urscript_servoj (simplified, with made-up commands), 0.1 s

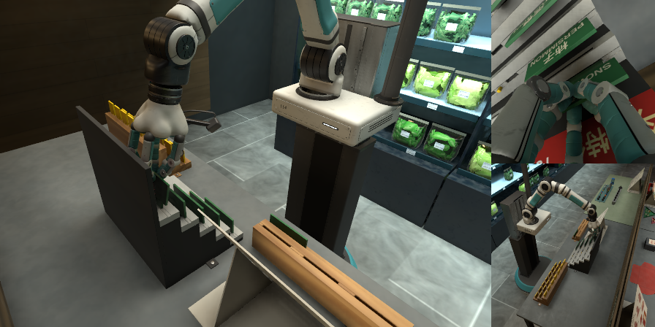R joints -7 28 90 -3 48 10, 694 69 258, 24 -1 -97, 97 -2 24, 15, tips 0 -11 145, 9 -2 147, 10 15 146, -9 15 146, -9 -2 148. Torso joints 748. Base. Camera 925 573 627, -58 -61 -55, -74 68 3
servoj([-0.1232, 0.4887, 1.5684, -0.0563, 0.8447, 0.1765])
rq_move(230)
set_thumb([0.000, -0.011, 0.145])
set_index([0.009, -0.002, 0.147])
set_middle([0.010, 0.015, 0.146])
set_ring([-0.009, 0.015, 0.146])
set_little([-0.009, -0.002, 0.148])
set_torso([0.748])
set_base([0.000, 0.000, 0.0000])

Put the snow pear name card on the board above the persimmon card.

servoj([-0.1236, 0.4942, 1.5738, -0.0606, 0.8307, 0.1797])
rq_move(255)
set_thumb([0.000, -0.008, 0.144])
set_index([0.005, 0.002, 0.144])
set_middle([0.008, 0.010, 0.144])
set_ring([-0.007, 0.010, 0.144])
set_little([-0.004, 0.003, 0.145])
set_base([0.000, 0.000, 0.0002])
